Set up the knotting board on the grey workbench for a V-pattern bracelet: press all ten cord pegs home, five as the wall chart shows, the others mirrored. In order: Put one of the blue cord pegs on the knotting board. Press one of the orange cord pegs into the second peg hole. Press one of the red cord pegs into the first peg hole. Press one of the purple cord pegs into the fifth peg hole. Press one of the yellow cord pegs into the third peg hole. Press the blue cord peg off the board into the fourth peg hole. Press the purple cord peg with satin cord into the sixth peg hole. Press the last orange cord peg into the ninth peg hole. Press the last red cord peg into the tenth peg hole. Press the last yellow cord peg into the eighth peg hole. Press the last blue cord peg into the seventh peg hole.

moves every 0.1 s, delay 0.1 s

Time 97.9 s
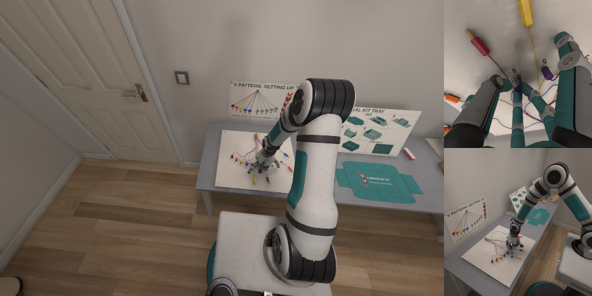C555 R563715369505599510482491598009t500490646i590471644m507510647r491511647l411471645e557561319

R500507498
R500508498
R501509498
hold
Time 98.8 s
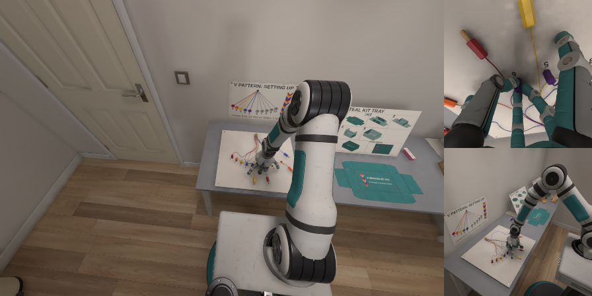C555 R563717369505599511482490598010t500489645i595469642m508510646r490512646l405469642e557562320

R501494497t500482503i512496491m509513501r493511501l488496491
R503489498499499500500t500489502i509497493m506508501l491497492
R512484499498497500500t500496501i506498495m502503501r498503501
R524480499496496499500
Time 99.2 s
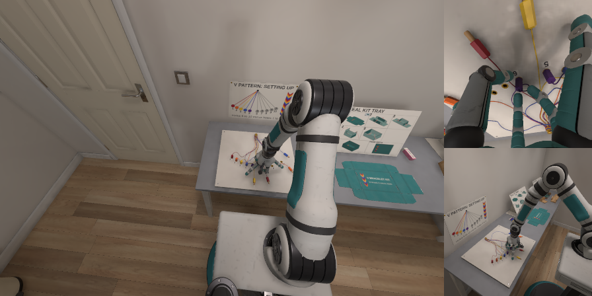C555 R565713368504600509480492598040t500472647i612464630m516522647r484523647l389464631e558559318

R537483498495495498500t500501500r500499500
R547489496494493499500
R551495496493493500500
R552500496494494500500
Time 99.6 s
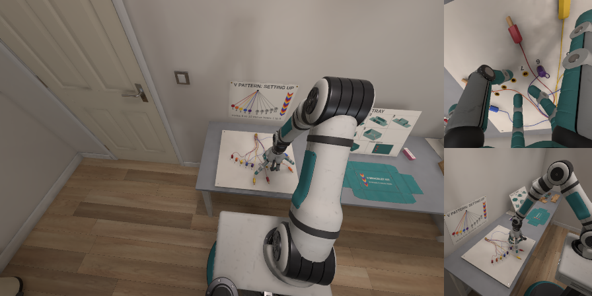C555 R581708367505600502472500596039t500473647i612464630m516522647r484522647l388463629e567559315

R552504496494493500500
R549506496494493500500
R539507497495495500500
R526506498496496500500
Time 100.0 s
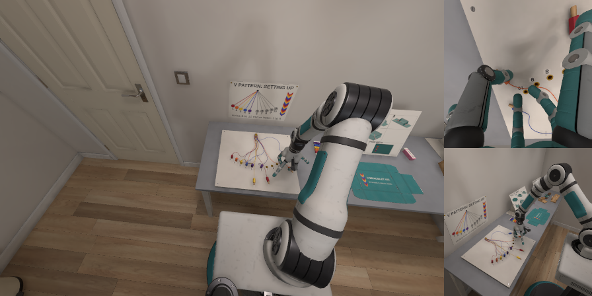C555 R602711365504600493462508592039t500473647i612464630m516522647r484522647l387463629e578565317

R513503498
hold
R500499499500500500500
hold
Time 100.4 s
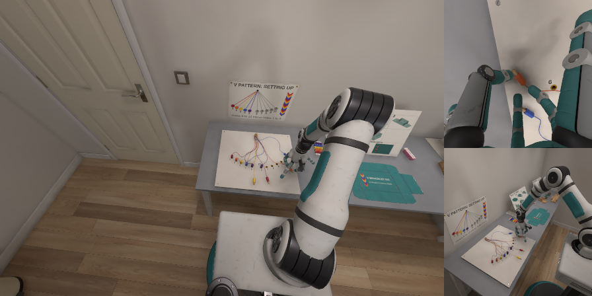C555 R607712365504599490460510591039t500473647i612464630m516522647r484522647l387463629e580566317

hold
R499506500
R499513501
R500514500
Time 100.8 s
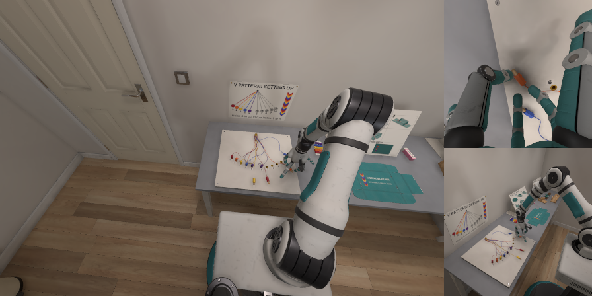C555 R607714365504599490460511591039t500473647i612464630m516522647r484522647l387463629e581568319

R500512499
R500508499
R500505499t500502500m498498500r501499500
R501502498t500505500m496495500r503496500
